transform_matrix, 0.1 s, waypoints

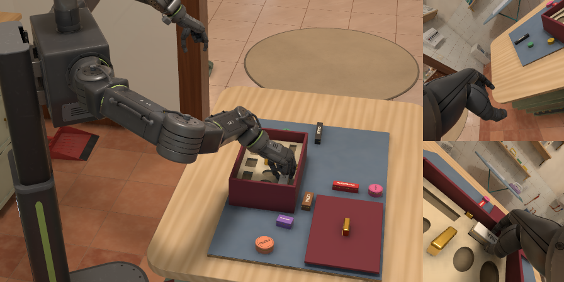R 521 -369 81, 15 -9 -98, 83 -54 17, 11, tips 13 22 104, 13 54 105, 6 38 53, -8 35 47, -18 35 43. L 464 198 212, 0 0 -100, -98 22 0, 32, tips 13 -8 104, 12 -70 106, 5 -37 62, -9 -34 55, -18 -33 50. Base. Camera -162 -1744 1180, 28 79 -54, 94 -34 -2
right matrix: 0.544 0.825 0.151 0.521 0.839 -0.538 -0.086 -0.369 0.010 0.174 -0.985 0.081; gripper: 0.011; thumb: 0.013 0.022 0.104; index: 0.013 0.054 0.105; middle: 0.006 0.038 0.053; ring: -0.008 0.035 0.047; little: -0.018 0.035 0.043
left matrix: -0.219 -0.976 0.001 0.464 -0.976 0.219 -0.001 0.198 0.000 -0.001 -1.000 0.212; gripper: 0.032; thumb: 0.013 -0.008 0.104; index: 0.012 -0.070 0.106; middle: 0.005 -0.037 0.062; ring: -0.009 -0.034 0.055; little: -0.018 -0.033 0.050
base: 0.000 0.000 0.000

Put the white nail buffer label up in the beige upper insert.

right matrix: 0.544 0.826 0.151 0.521 0.839 -0.537 -0.087 -0.368 0.010 0.174 -0.985 0.080; gripper: 0.000; thumb: 0.014 0.033 0.101; index: 0.015 0.043 0.102; middle: 0.006 0.038 0.052; ring: -0.008 0.034 0.048; little: -0.018 0.034 0.043
left matrix: -0.227 -0.974 0.013 0.464 -0.974 0.227 0.003 0.199 -0.006 -0.012 -1.000 0.211; thumb: 0.012 -0.008 0.104; ring: -0.009 -0.034 0.054; little: -0.017 -0.033 0.050
